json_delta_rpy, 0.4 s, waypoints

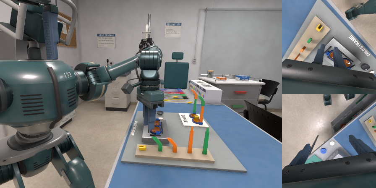R 378 -175 304, 0 0 -100, 0 100 0, 110. L 409 168 82, 1 2 -100, -84 54 0, 25. Base. Camera 662 -257 300, -55 81 -23, 82 57 3

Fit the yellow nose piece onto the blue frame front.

{"right": {"position": {"x": 0.1, "y": -0.1, "z": -0.3}}, "left": {"position": {"x": 16.0, "y": -49.7, "z": -10.0}, "rotation": {"roll": 0.3, "pitch": 0.0, "yaw": -25.9}, "grip": 0.25}, "base": {"forward": -0.6, "left": -0.3, "turn_left": 0.0}}
